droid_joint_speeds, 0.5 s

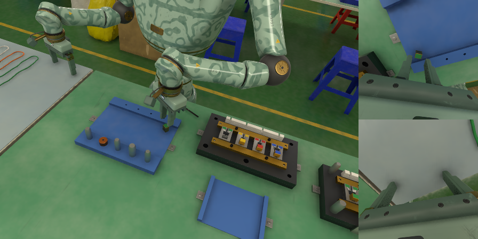R joints 6 -2 14 102 130 130 118, 359 -310 13, 0 0 -100, 0 -100 0, 110. L joints 23 41 -47 114 82 -118 75, 343 218 63, 0 0 -100, -27 -96 0, 30. Torso joints 432. Base. Camera 794 529 644, -59 -35 -73, -60 80 11

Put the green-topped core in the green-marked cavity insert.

[0.00, 0.00, 0.00, 0.01, 0.00, 0.01, 0.00, 0.00, -0.10, -0.07, 0.02, -0.15, -0.21, 0.17, -0.19, 0.73, -0.002, 0.000, 0.000, 0.000]
